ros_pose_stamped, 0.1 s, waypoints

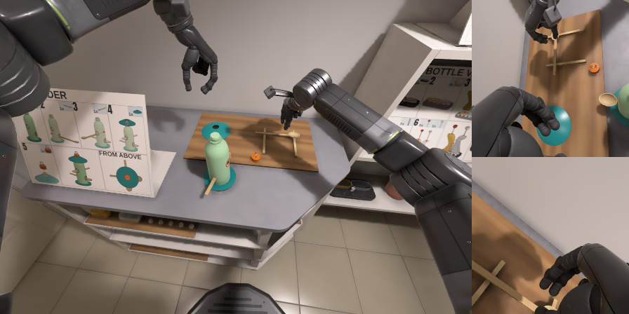R 683 -164 81, 0 0 -100, 100 -6 0, 19, tips 15 30 125, 24 64 126, 7 64 126, -10 40 66, -22 39 59. L 610 123 259, -16 30 -94, -44 83 34, 28, tips 15 -25 125, 23 -68 125, 7 -69 126, -10 -40 66, -21 -39 60. Base. Camera 144 2 506, 66 2 -75, 3 -100 0
right_pose: {position: {x: 0.6829, y: -0.1643, z: 0.0810}, orientation: {x: -0.727, y: -0.687, z: -0.001, w: 0.001}}
right_gripper: {position: 0.0194}
right_thumb: {thumb_x: 0.0151, thumb_y: 0.0300, thumb_z: 0.1247}
right_index: {index_x: 0.0237, index_y: 0.0644, index_z: 0.1259}
right_middle: {middle_x: 0.0066, middle_y: 0.0643, middle_z: 0.1257}
right_ring: {ring_x: -0.0102, ring_y: 0.0404, ring_z: 0.0661}
right_little: {little_x: -0.0216, little_y: 0.0385, little_z: 0.0591}
left_pose: {position: {x: 0.6099, y: 0.1232, z: 0.2590}, orientation: {x: 0.237, y: -0.956, z: -0.167, w: 0.043}}
left_gripper: {position: 0.0284}
left_thumb: {thumb_x: 0.0149, thumb_y: -0.0249, thumb_z: 0.1248}
left_index: {index_x: 0.0233, index_y: -0.0681, index_z: 0.1252}
left_middle: {middle_x: 0.0065, middle_y: -0.0687, middle_z: 0.1256}
left_ring: {ring_x: -0.0099, ring_y: -0.0405, ring_z: 0.0658}
left_little: {little_x: -0.0212, little_y: -0.0386, little_z: 0.0598}
base: {forward: 0.0000, left: 0.0000, turn_left: 0.000}

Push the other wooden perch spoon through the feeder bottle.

right_pose: {position: {x: 0.6849, y: -0.1696, z: 0.0664}, orientation: {x: -0.740, y: -0.672, z: 0.000, w: -0.002}}
right_gripper: {position: 0.0190}
right_thumb: {thumb_x: 0.0152, thumb_y: 0.0298, thumb_z: 0.1247}
right_index: {index_x: 0.0237, index_y: 0.0642, index_z: 0.1259}
right_middle: {middle_x: 0.0066, middle_y: 0.0644, middle_z: 0.1257}
right_ring: {ring_x: -0.0102, ring_y: 0.0405, ring_z: 0.0659}
right_little: {little_x: -0.0212, little_y: 0.0385, little_z: 0.0588}
left_pose: {position: {x: 0.6102, y: 0.1237, z: 0.2585}, orientation: {x: 0.237, y: -0.956, z: -0.165, w: 0.044}}
left_gripper: {position: 0.0275}
left_thumb: {thumb_x: 0.0150, thumb_y: -0.0249, thumb_z: 0.1248}
left_index: {index_x: 0.0233, index_y: -0.0678, index_z: 0.1252}
left_middle: {middle_x: 0.0065, middle_y: -0.0688, middle_z: 0.1256}
left_ring: {ring_x: -0.0100, ring_y: -0.0405, ring_z: 0.0653}
left_little: {little_x: -0.0209, little_y: -0.0387, little_z: 0.0599}
